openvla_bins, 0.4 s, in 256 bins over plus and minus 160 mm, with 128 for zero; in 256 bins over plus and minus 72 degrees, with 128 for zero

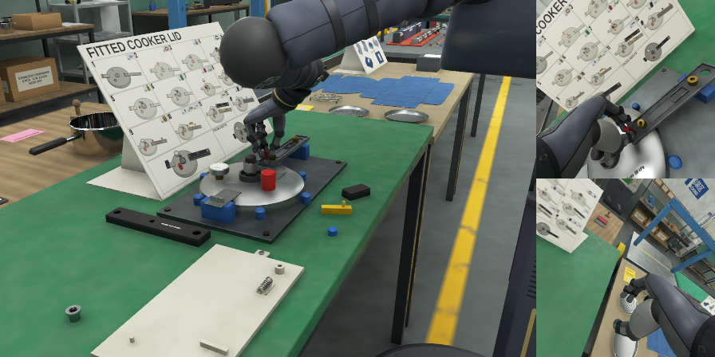R 376 -462 1433, 1 92 40, -82 -23 53, 40, tips 15 19 124, 24 75 125, 6 74 125, -10 40 66, -21 39 60. L -2 -62 1097, 1 92 39, 83 21 -52, 3, tips 15 -37 124, 24 -54 125, 6 -56 126, -10 -43 56, -22 -42 51. Camera 457, -1 -92 -39

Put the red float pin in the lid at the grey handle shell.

128 128 128 128 128 128 108 128 128 128 128 128 128 128 128 128 128 128 128 128 128 128 128 130 129 128 128 128 0 128 128 128 128 128 128 128 128 128 128 128 128 128 128 128
